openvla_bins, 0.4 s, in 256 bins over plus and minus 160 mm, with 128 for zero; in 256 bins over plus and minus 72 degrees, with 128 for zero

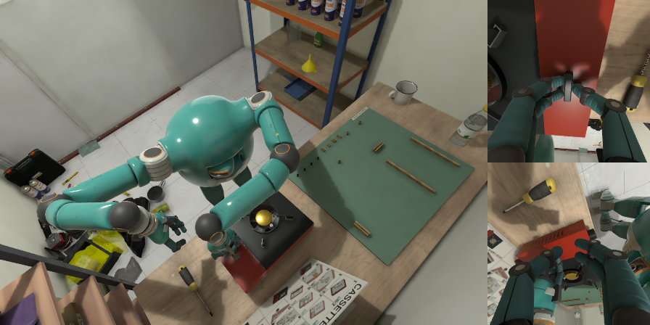R -201 235 805, 38 44 81, -32 -76 57, 17, tips 0 -18 145, 12 17 147, -12 16 146. L -53 294 862, 17 53 83, -74 63 -25, 11, tips 0 14 144, 12 -14 147, -12 -15 147. Base. Camera 972, -13 -54 -83

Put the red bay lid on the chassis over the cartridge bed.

128 128 128 128 128 128 36 128 128 128 128 128 128 128 128 128 126 120 116 128 128 128 50 128 133 129 128 124 128 128 124 128 128 128 128
